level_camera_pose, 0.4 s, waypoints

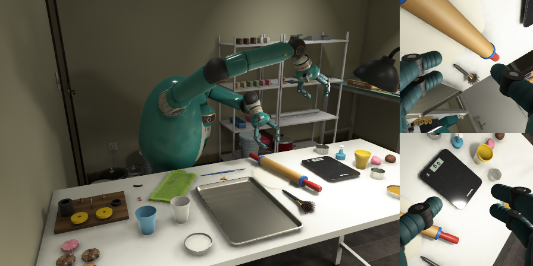R 470 267 1219, 52 80 31, 80 -33 -50, 50, tips 0 -34 145, 12 33 147, -12 33 147. L 314 512 1318, 33 76 -56, 89 -45 -9, 50, tips 0 34 146, 12 -33 146, -12 -33 146. Base. Camera 652, -1 33 94, 100 3 0
R617567555552580531580467450050t500500500i500500500m500500500 L579628579533576444589455491050t500500500i500500500m500500500 B500500500

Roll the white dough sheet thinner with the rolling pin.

R615579549548585524585461465050 L575625585531574440575442467050t500500499m500499500
